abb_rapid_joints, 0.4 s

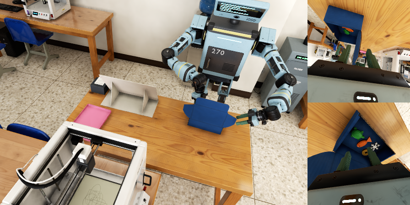R joints 77 29 -83 94 71 -72 11, 478 -76 137, 13 24 -96, -81 59 4, 50. L joints 75 36 -72 58 122 -70 -81, 567 183 182, 0 -77 -64, 100 1 -1, 47. Torso joints 517. Base. Camera 1663 -91 1219, -70 -19 -69, -32 95 6
T_ROB_R: MoveAbsJ [77.3,29.3,-83.2,94.2,71.4,-72.5,10.8], vmax, fine, tool0;
T_ROB_R: g_MoveTo 50.0;
T_ROB_L: MoveAbsJ [74.8,35.8,-72.1,58.3,122.2,-70.5,-80.7], vmax, fine, tool0;
T_ROB_L: g_MoveTo 46.6;
Set_torso [517.1];
Set_base [0.0,0.0,0.0];

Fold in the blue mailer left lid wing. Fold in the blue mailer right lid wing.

T_ROB_R: MoveAbsJ [77.4,42.6,-77.9,91.6,87.0,-71.7,-28.6], vmax, fine, tool0;
T_ROB_R: g_MoveTo 47.0;
T_ROB_L: MoveAbsJ [74.7,35.8,-72.1,58.1,122.3,-70.5,-80.8], vmax, fine, tool0;
Set_base [-0.1,0.2,0.0];
